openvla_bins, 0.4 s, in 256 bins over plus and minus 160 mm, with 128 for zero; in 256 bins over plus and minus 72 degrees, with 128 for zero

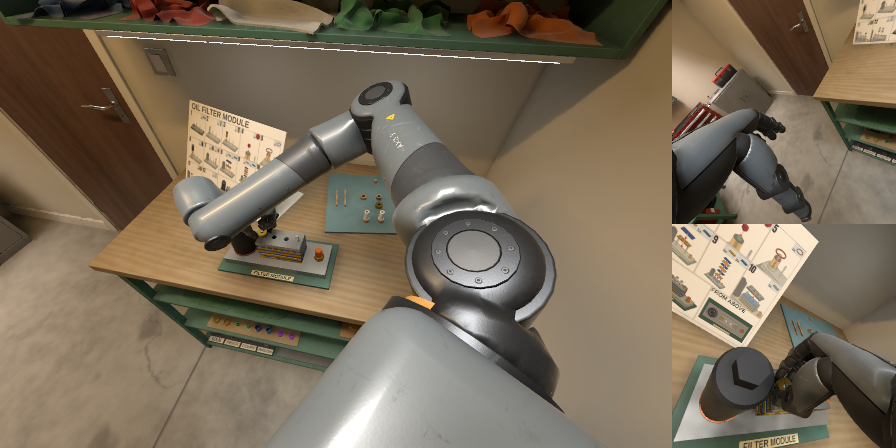R -199 17 667, 0 66 75, 61 -59 53, 17, tips 18 29 123, 25 60 123, 6 66 124, -13 40 58. L -548 211 307, 0 67 74, 74 50 -45, 96, tips 17 13 122, 29 -106 123, 6 -107 125, -18 -107 121. Base. Head -48 48. Camera 623, 0 -67 -74

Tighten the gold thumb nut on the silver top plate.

127 129 127 128 81 75 54 128 125 129 128 129 128 128 129 127 128 128 128 128 128 128 128 128 128 255 128 128 128 128 128 128 128 128 128 128 128 128 128 128 128 128 128
